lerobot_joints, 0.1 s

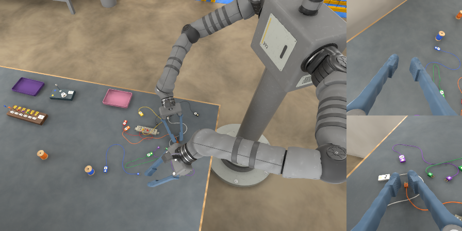R joints 57 21 -79 75 130 -42 121, 568 121 28, 5 90 -44, 100 -5 0, 15. L joints 101 52 -113 97 -147 52 55, 732 318 187, 77 0 -64, 0 -100 0, 24. Camera 730 610 1016, -16 -52 -84, -95 31 -2
{"right_j1.pos": 56.6, "right_j2.pos": 21.2, "right_j3.pos": -78.6, "right_j4.pos": 74.7, "right_j5.pos": 129.8, "right_j6.pos": -42.2, "right_j7.pos": 121.4, "right_grip.pos": 12, "left_j1.pos": 101.1, "left_j2.pos": 52.4, "left_j3.pos": -113.4, "left_j4.pos": 97.3, "left_j5.pos": -146.6, "left_j6.pos": 52.4, "left_j7.pos": 55.1, "left_grip.pos": 19}

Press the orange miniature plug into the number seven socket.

{"right_j1.pos": 55.5, "right_j2.pos": 20.5, "right_j3.pos": -78.1, "right_j4.pos": 73.3, "right_j5.pos": 130.0, "right_j6.pos": -42.4, "right_j7.pos": 119.9, "right_grip.pos": 12, "left_j1.pos": 101.1, "left_j2.pos": 52.4, "left_j3.pos": -113.3, "left_j4.pos": 97.3, "left_j5.pos": -146.6, "left_j6.pos": 52.4, "left_j7.pos": 55.1, "left_grip.pos": 19}
